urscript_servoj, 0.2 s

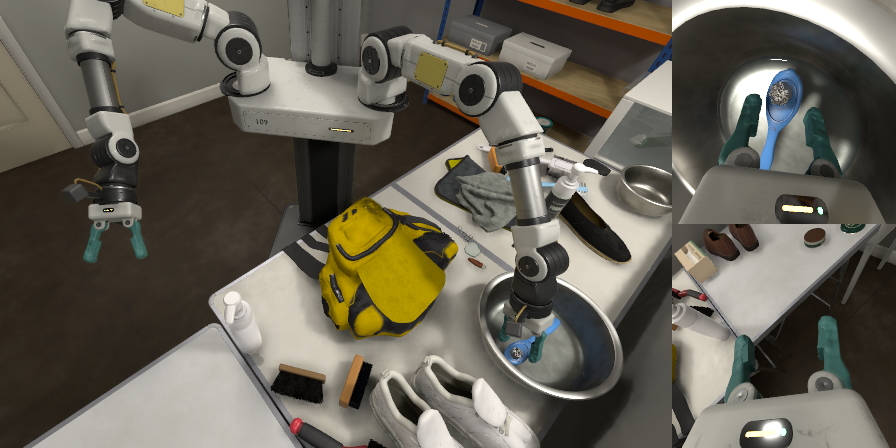R joints 67 57 53 113 -26 -13 -34, 569 -272 177, 82 22 -53, 26 -97 0, 72. L joints 43 74 13 60 -7 25 -86, 562 503 35, 39 11 -91, -70 -62 -37, 48. Torso joints 625. Camera 879 167 703, -65 -8 -76, -14 99 2
servoj([1.1719, 1.0015, 0.9230, 1.9708, -0.4554, -0.2318, -0.5918]) # right
rq_move(2) # right
servoj([0.7465, 1.2905, 0.2345, 1.0411, -0.1186, 0.4357, -1.5062]) # left
rq_move(85) # left
set_torso([0.625])

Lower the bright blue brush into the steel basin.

rq_move(0) # right
servoj([0.7664, 1.1881, 0.2391, 1.1572, -0.1174, 0.4241, -1.5009]) # left
